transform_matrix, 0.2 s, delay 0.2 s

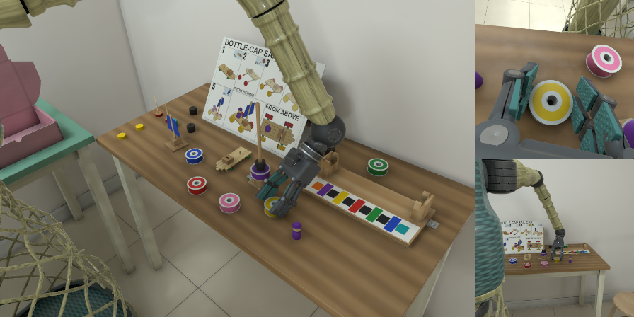R 468 -606 32, -62 36 -70, 50 86 0, 55. Camera -153 -947 721, 65 46 -61, 53 -85 -7
matrix: -0.605 0.503 -0.617 0.468 0.349 0.864 0.362 -0.606 0.716 0.003 -0.698 0.032; gripper: 0.055

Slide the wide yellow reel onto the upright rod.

matrix: -0.605 0.503 -0.617 0.468 0.349 0.864 0.362 -0.606 0.716 0.004 -0.698 0.049; gripper: 0.045
